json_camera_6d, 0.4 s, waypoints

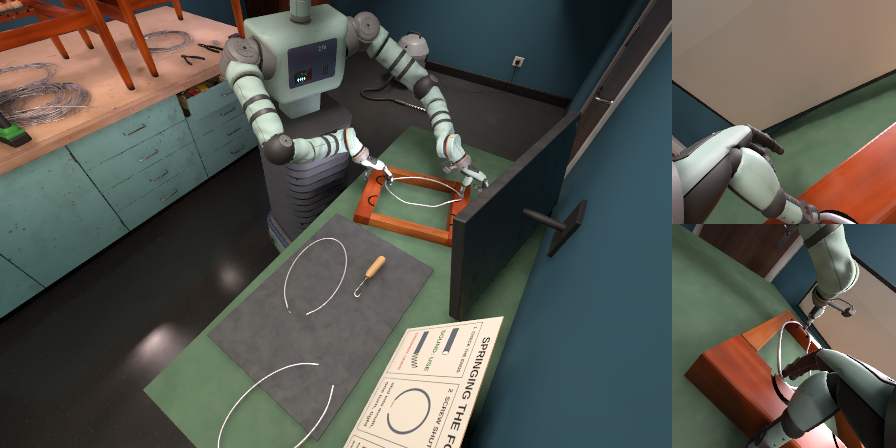R 160 -166 1206, 15 69 71, 93 14 -34, 78, tips 13 -8 104, 18 78 107, 4 87 105. L 488 -97 1115, 12 86 50, -92 -9 38, 49, tips 14 2 104, 12 -81 105, 5 -37 62. Base. Camera 834, 1 -65 -76
{"right": {"position": [0.160, -0.166, 1.206], "rotation": [0.331, -0.710, 0.621, 0.931, 0.140, -0.337], "gripper": 0.078, "thumb": [0.013, -0.008, 0.104], "index": [0.018, 0.078, 0.107], "middle": [0.004, 0.087, 0.105]}, "left": {"position": [0.488, -0.097, 1.115], "rotation": [-0.368, 0.508, -0.779, -0.921, -0.088, 0.378], "gripper": 0.049, "thumb": [0.014, 0.002, 0.104], "index": [0.012, -0.081, 0.105], "middle": [0.005, -0.037, 0.062]}, "base": [0.000, 0.000, 0.000]}

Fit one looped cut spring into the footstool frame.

{"right": {"position": [0.162, -0.162, 1.210], "rotation": [0.331, -0.711, 0.621, 0.931, 0.140, -0.336], "gripper": 0.078, "thumb": [0.013, -0.009, 0.104], "index": [0.017, 0.079, 0.107], "middle": [0.004, 0.087, 0.105]}, "left": {"position": [0.486, -0.095, 1.117], "rotation": [-0.369, 0.508, -0.778, -0.921, -0.085, 0.381], "gripper": 0.052, "thumb": [0.015, 0.005, 0.104], "index": [0.012, -0.081, 0.105], "middle": [0.005, -0.037, 0.063]}, "base": [0.000, 0.000, 0.000]}
